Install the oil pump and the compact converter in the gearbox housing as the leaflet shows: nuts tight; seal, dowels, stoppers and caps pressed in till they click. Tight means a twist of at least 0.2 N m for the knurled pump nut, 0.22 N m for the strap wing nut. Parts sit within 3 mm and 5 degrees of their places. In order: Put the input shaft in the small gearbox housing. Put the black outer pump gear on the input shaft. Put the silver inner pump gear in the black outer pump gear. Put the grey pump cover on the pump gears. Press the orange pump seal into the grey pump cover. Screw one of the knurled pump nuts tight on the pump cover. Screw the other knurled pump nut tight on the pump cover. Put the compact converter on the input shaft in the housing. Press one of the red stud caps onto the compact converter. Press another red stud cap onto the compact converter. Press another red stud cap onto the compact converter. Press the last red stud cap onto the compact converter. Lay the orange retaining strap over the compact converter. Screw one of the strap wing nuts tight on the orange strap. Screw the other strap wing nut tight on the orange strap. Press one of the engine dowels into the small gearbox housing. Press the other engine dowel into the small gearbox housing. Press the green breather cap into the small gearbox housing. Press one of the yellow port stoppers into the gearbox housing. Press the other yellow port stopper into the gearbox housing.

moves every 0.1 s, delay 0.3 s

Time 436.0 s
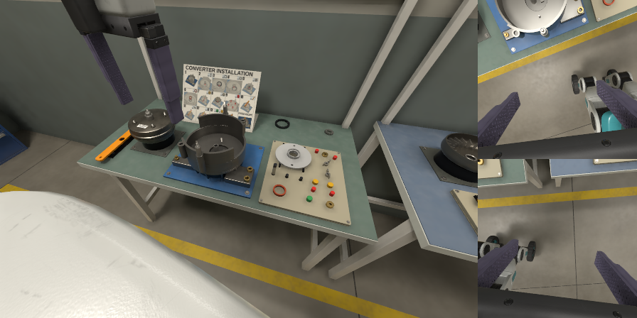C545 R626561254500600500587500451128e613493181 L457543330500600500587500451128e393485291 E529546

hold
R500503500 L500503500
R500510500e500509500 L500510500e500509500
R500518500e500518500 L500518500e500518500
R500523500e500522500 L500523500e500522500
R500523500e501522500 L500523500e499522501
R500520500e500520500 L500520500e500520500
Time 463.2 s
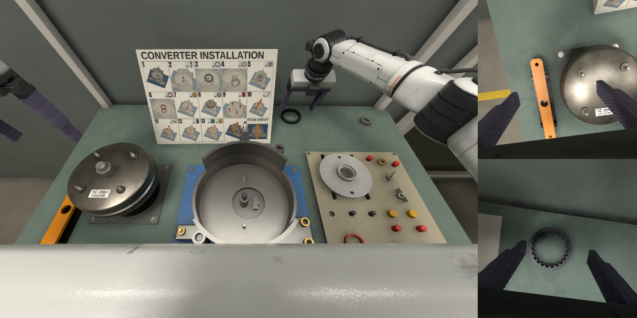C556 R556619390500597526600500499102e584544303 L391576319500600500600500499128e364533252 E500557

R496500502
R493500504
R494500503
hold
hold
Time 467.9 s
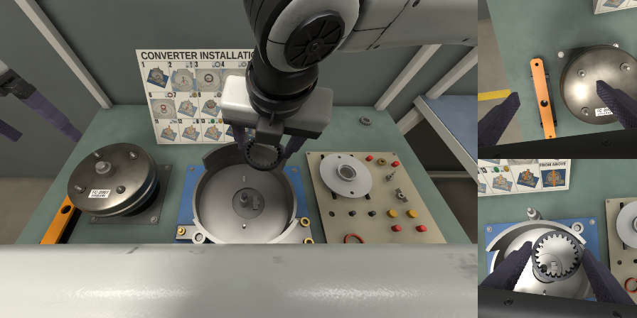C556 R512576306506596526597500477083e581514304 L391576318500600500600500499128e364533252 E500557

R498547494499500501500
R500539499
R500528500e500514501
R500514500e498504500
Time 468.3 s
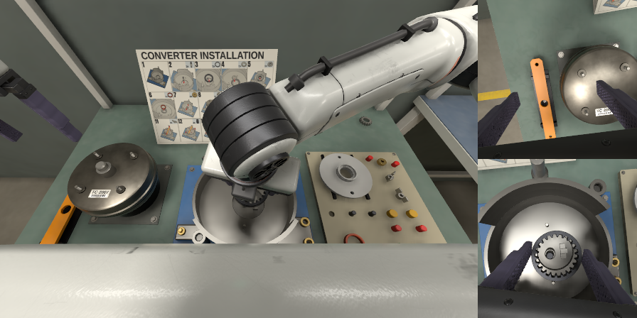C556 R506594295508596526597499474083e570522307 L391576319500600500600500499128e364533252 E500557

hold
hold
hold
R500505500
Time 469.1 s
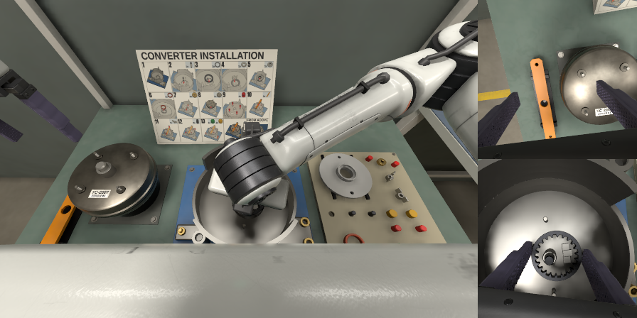C556 R506608294507597525597500474083e569530308 L391576319500600500600500499128e364533252 E500557

hold
hold
R500500500500500500510
R500500500500500500508
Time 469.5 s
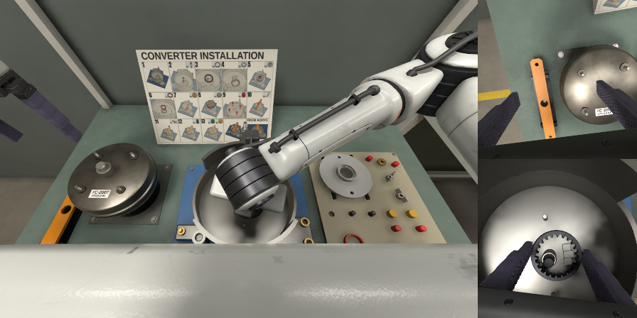C556 R506612294507597525597500475083e569532308 L391576318500600500600500499128e364533252 E500557

hold
hold
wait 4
R500493500
R500481500
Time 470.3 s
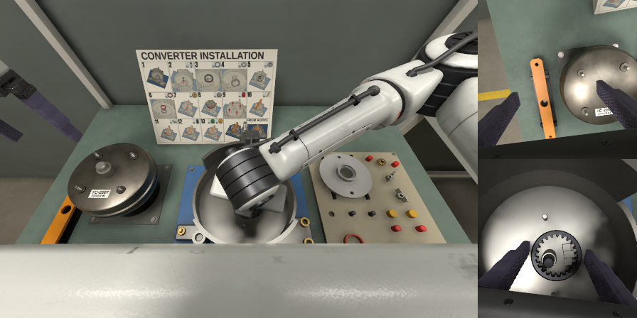C556 R506612294506597525597500475091e569532308 L391576319500600500600500499128e364533252 E500557

R500468500
R501458500
R504456503
R509461507
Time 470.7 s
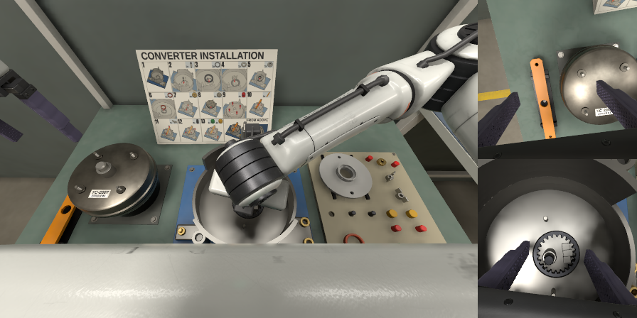C556 R506606294506597525597500475091e570530308 L391576319500600500600500499128e364533252 E500557

R519470514500500499472
R530479522
R538486527501500500500
R541492529e550499479
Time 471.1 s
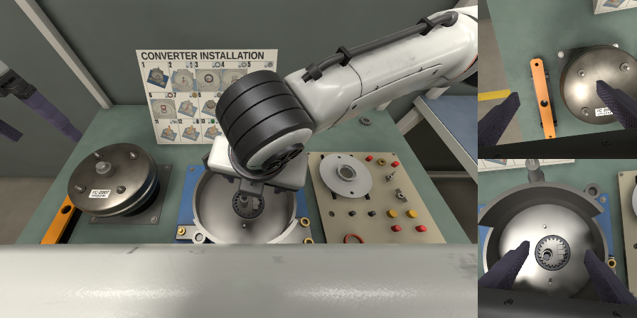C556 R509588297506597525597500475091e574520307 L391576319500600500600500499128e364534252 E500557

R542497530501500499500e546501477
R542500531
R542502531501500499500
R543504531502500499500
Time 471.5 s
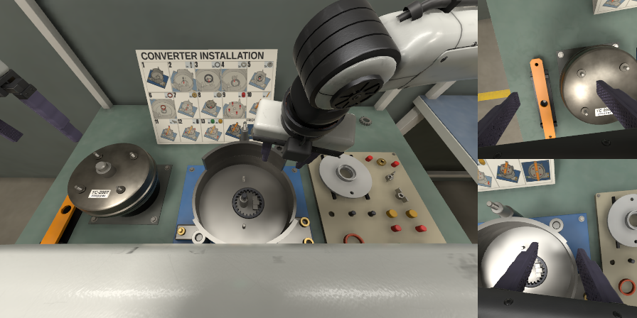C556 R526582309506596526597501475063e594518299 L391576319500600500600500499128e364534252 E500557

R543506530
R542507530
R541508531501500499500
R541509530502500499500
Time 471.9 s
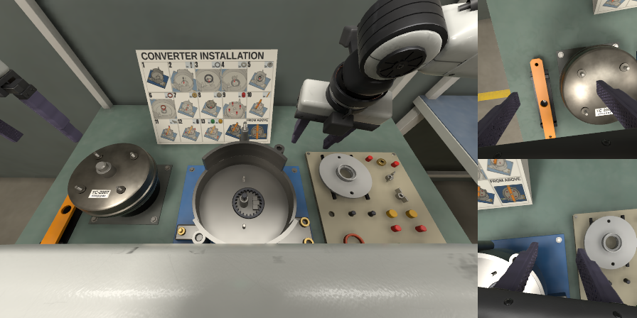C556 R545584322507596527597500476063e612522288 L391576319500600500600500499128e364533252 E500557

R541510530e515505481
R541511530e511504485
R541511530502500499500e508503488
R541512529
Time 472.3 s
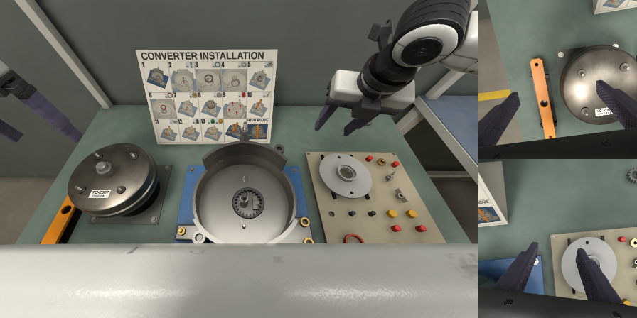C556 R564588336507596528597500476063e622526277 L391576319500600500600500499128e364533252 E500557

R541512530
R540513530501500500500
R540514530502500500500
R540514529
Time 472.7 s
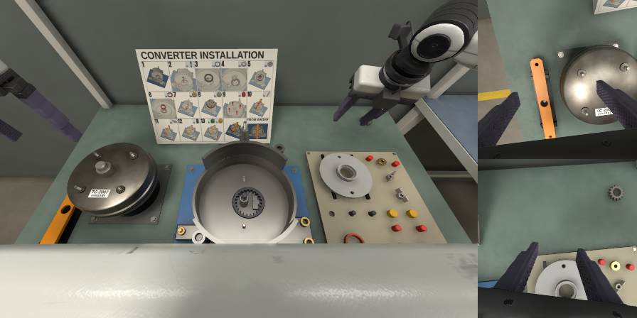C556 R582593349508595529597500476063e625528272 L391576319500600500600500499128e364533253 E500557

R540515529
R539515530502500499500
R538517530
R538519529e488505515
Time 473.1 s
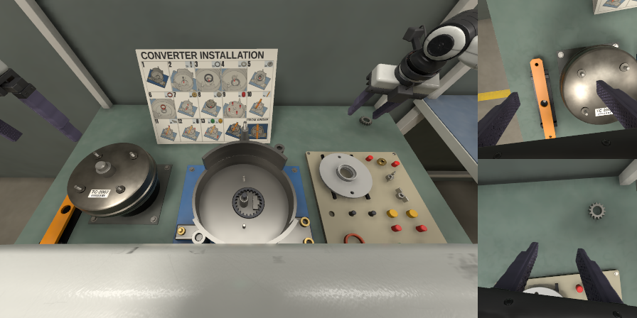C556 R601599362507595530597500476063e625531272 L391576319500600500600500499128e364533253 E500557

R536521528
R534523528502500499500
R527525522
R517524514
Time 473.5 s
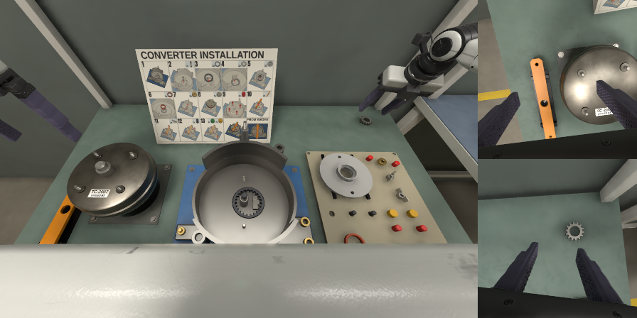C556 R619607375508595531597500476063e621533278 L391576318500600500600500499128e364533252 E500557

R507517508
R501508504501500500500
hold
hold
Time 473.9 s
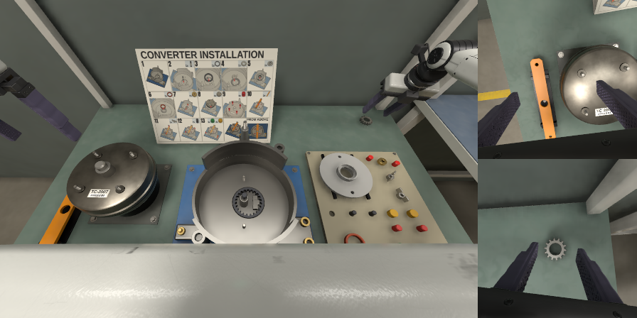C556 R630617382508594532597500476063e612540287 L391576319500600500600500499128e364533253 E500557

hold
hold
R500502501500504500500
R500505501500508500500
R499507501500510500500
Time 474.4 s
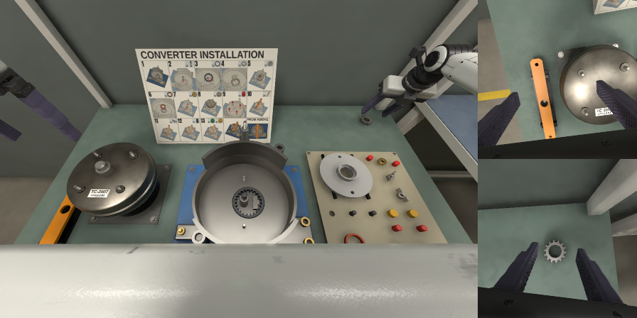C556 R630618383508594533597500477063e611541288 L391576319500600500600500499128e364533253 E500557

R499508501501510500500
R500510501500508500500
R500512500500505500500
R499513501500503500500
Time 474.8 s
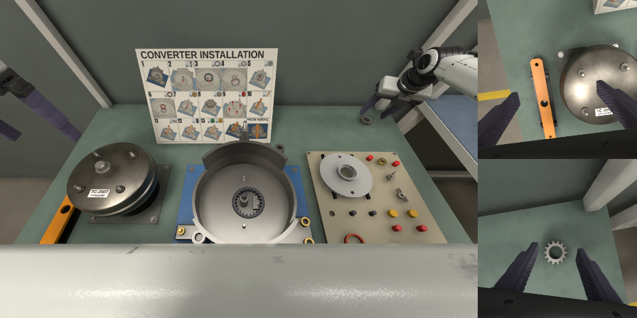C556 R629620383512594532594500465063e610542289 L391576319500600500600500499128e364533253 E500557

R500513500
R500508500
hold
hold
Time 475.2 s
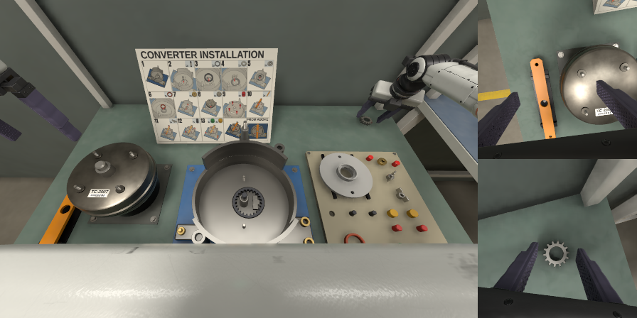C556 R629626384514594531591500458063e607544291 L391576319500600500600500499128e364533253 E500557

R499500500500500500472
R500500500
hold
hold
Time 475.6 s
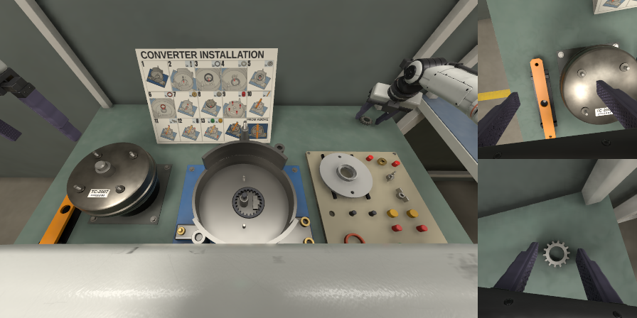C556 R629627384514594531591500458063e606545291 L391576319500600500600500499128e364533253 E500557

hold
hold
R500498500
R499489500
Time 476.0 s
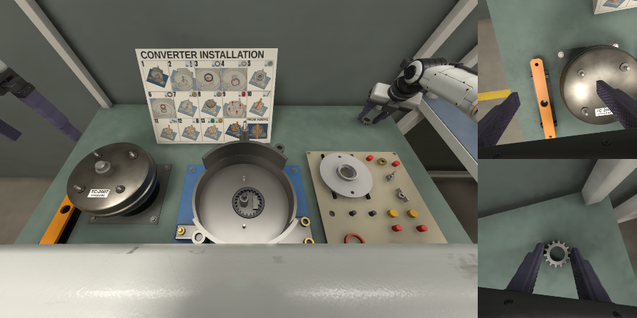C556 R629627384514594531591500458045e606545291 L391576319500600500600500499128e364533253 E500557

R498477499500499500500
R490468493500497500500e520479485
R480465485500496500500e526476480
R471468479500495500500
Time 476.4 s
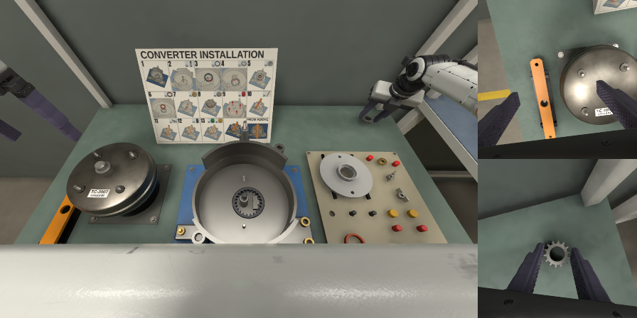C556 R629624384514594531591500458044e607544290 L391576318500600500600500499128e364533252 E500557

R465472475500493501500
R461476472499492501500
R459479471499492501500
R459481471499492500500
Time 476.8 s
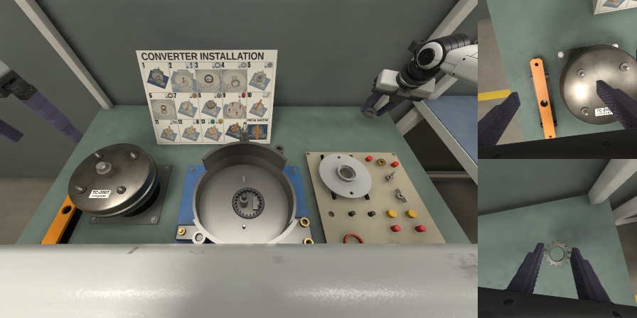C556 R619610377513594533594499465044e618536282 L391577319500600500600500499128e364534252 E500557

R459482471499492500500
R458483471499492501500e506491490 Le500500501
R457484471499491501500
R457484470499491501500
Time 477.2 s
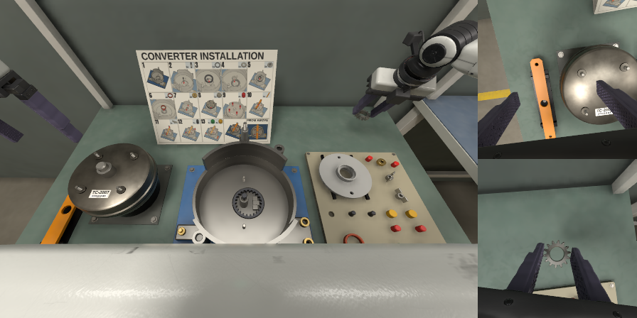C556 R601601364509594534597499476044e625532273 L391577318500600500600500499128e364534252 E500557

R457485470499492500500
R457486470499492500500
R457486470499491501500
R457487470499491501500e495491507
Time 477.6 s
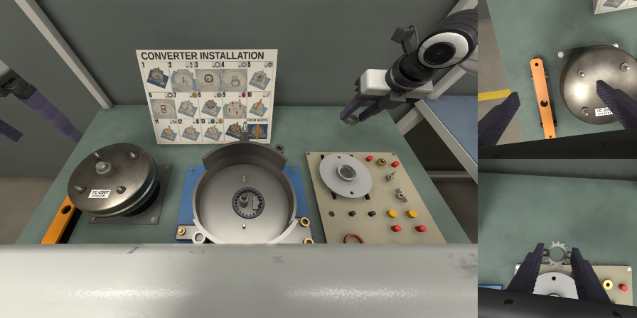C556 R583593351504594535599500489044e627529269 L391576319500600500600500499128e364533252 E500557

R456488470499491500500
R456488470500491500500
R456489470500492501500
R457490469499492501500
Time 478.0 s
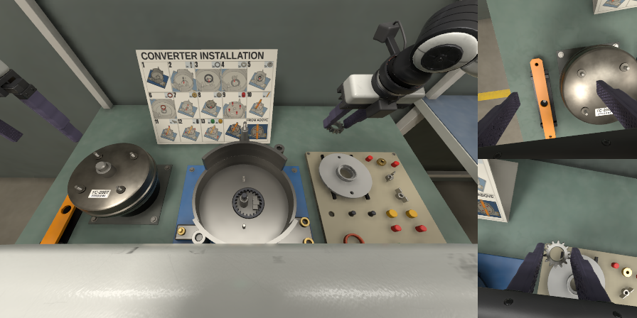C556 R564587337500594535600500502044e626526270 L391576319500600500600500499128e364533252 E500557

R457490469499491500500
R457493469499491500500
R456495469500491500500e471488527
R456498469500491500500e467488528
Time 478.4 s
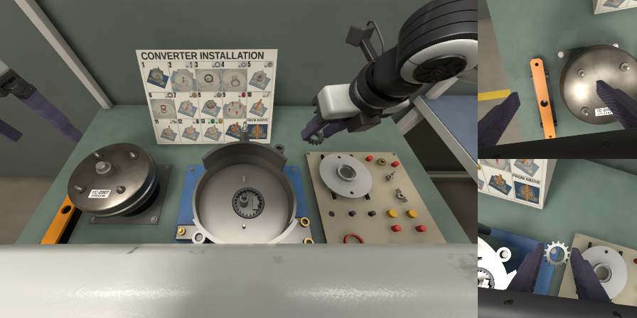C556 R544582324495594535599500515044e621523278 L391576319500600500600500499128e364533252 E500557

R456502469499491501500e464491527
R457507469499491501500
R458511470500492501500
R461517472500492501500
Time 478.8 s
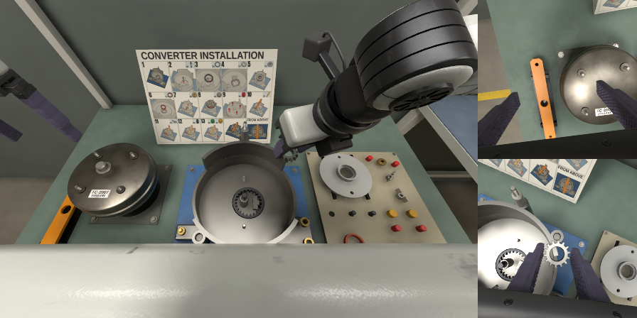C556 R525581310491594534596499528044e608518290 L391576319500600500600500499128e364533252 E500557

R466523475499493500500
R478524484499496500500
R490521493500498501500
R497512497
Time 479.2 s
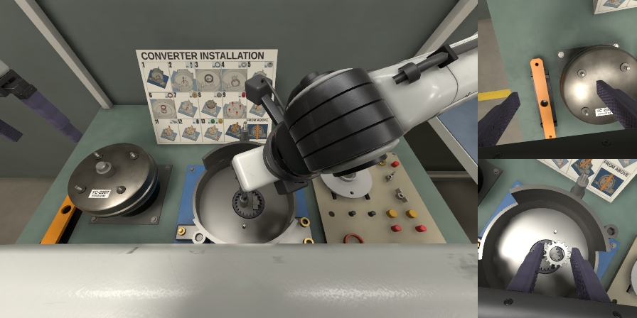C556 R507587297487594532592499540044e588518302 L391576319500600500600500499128e364533252 E500557

hold
hold
hold
R500511501
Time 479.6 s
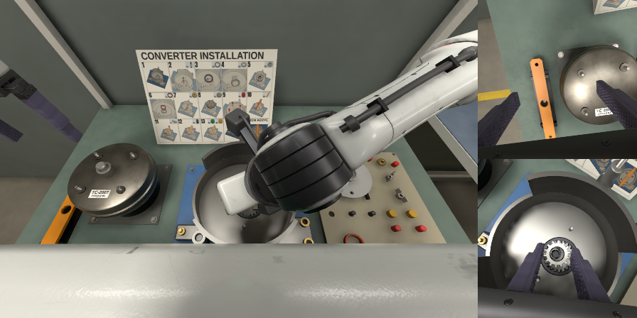C556 R502594294485594532591500542044e579523306 L391576319500600500600500499128e364533252 E500557

R499522500499500500500
R499522499
R500517500500499500500e497507500
R500516500
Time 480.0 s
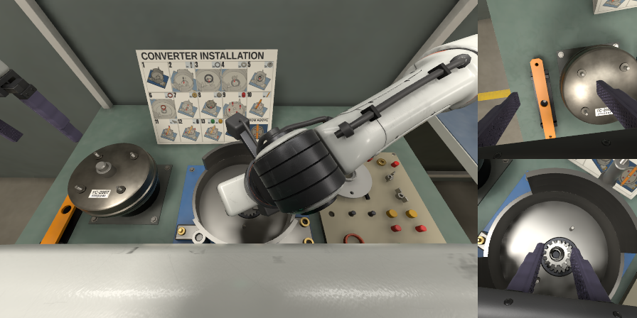C556 R502598294485594531591500542044e579524306 L391576319500600500600500499128e364533252 E500557

R500517500500500500500
R500518501
R499516501
R499509501
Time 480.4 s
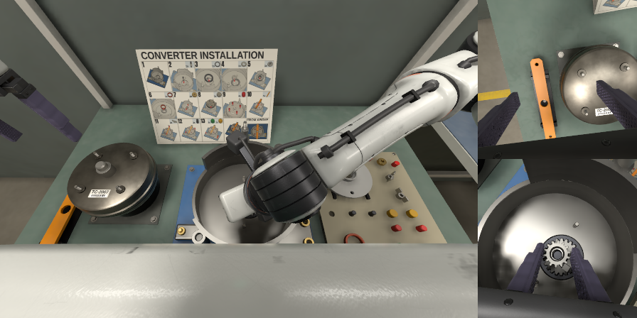C556 R502606294485594531590500543044e578529306 L391576319500600500600500499128e364533253 E500557

hold
hold
hold
R499499501500500500512
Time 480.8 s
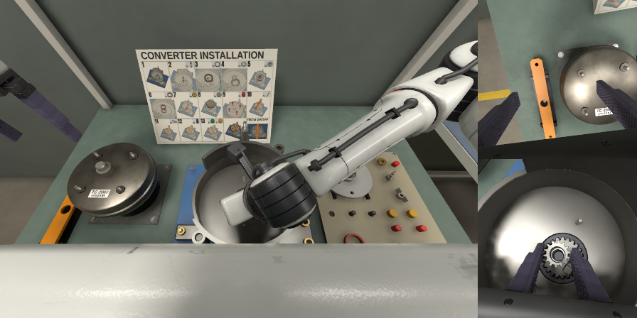C556 R502611294486594531590500543044e578533306 L391576319500600500600500499128e364533252 E500557

hold
hold
hold
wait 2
R501495500
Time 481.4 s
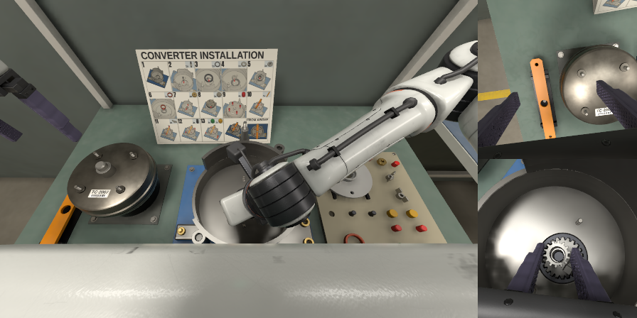C556 R502611294486594530590500543044e578533306 L391576319500600500600500499128e364533252 E500557

R501486500
R501474501
R503465501500501500500
R510465503499502500519e513475494
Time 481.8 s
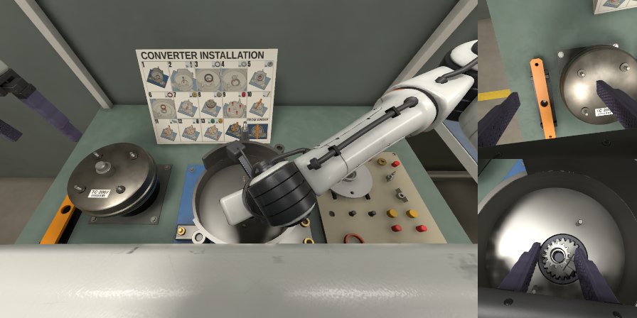C556 R502610294486594530590500543056e578533306 L391576319500600500600500499128e364533252 E500557

R519473506498503499500
R529483509497504498500
R540493512495506498500
R546500514494507498500
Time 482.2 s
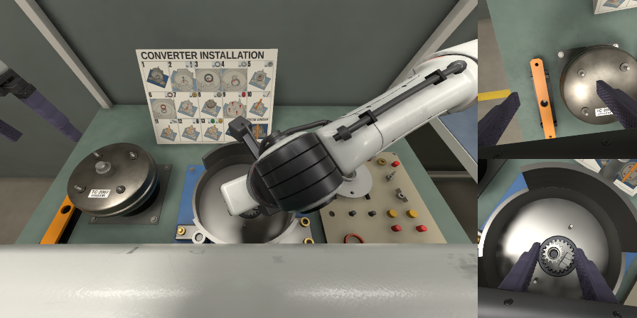C556 R504597295486594530591500541056e582524305 L391576319500600500600500499128e364533252 E500557

R548505515494508498500
R548507515495508497500
R548509515495508497500e539504467
R548510515494508498500
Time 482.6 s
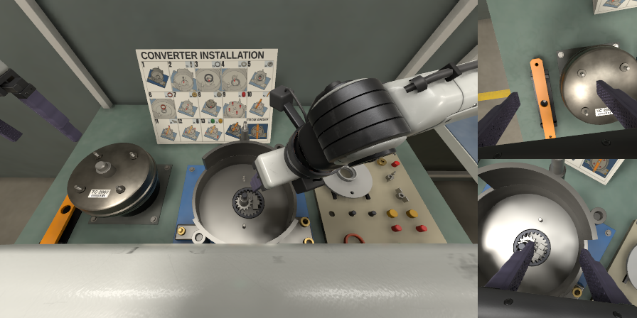C556 R521592300490596525594501534075e601522296 L391576319500600500600500499128e364533252 E500557

R547510515495507498500
R547512514495507498500
R547513514495508499500
R546514515495508499500
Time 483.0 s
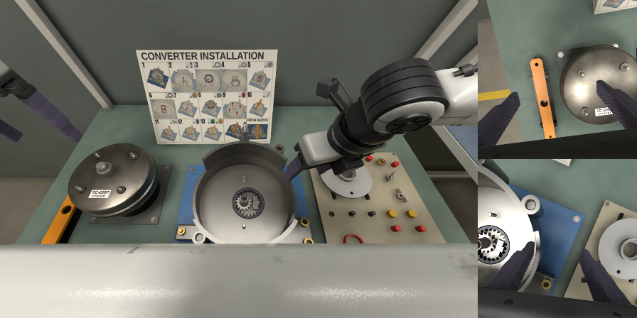C556 R542597306495598517598501522075e619526281 L391577319500600500600500499128e364533252 E500557

R546515515494507498500
R544518514494507498500
R542520513495507499500
R535521510497506499500
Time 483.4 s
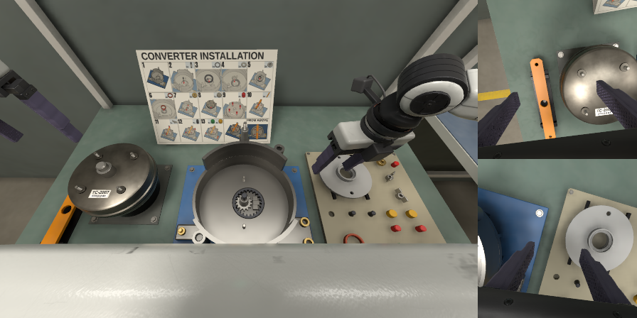C556 R563602313498600509599501511075e628529267 L391577319500600500600500499128e364533252 E500557

R523520507498504499500e502501498
R511515504
R504506502
R501501500
